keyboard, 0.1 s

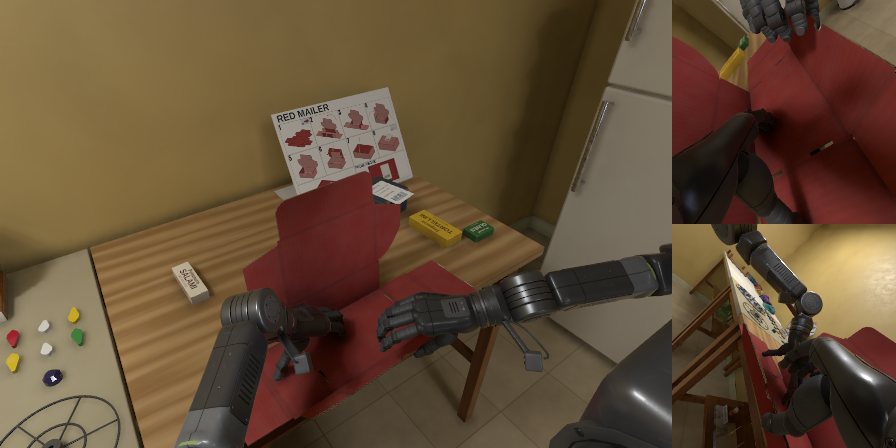R 105 580 458, -56 82 11, -82 -54 -18, 63, tips 16 6 124, 21 85 125, 4 85 125, -13 85 122, -28 88 109. L -59 651 498, -8 99 9, -76 0 -65, 96, tips 15 28 114, 20 -122 114, 3 -123 114, -13 -124 111, -28 -118 91. Base. Camera 1496, -1 57 82, 100 2 0

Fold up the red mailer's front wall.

R> a4 r5 w7 k2 e1 x15
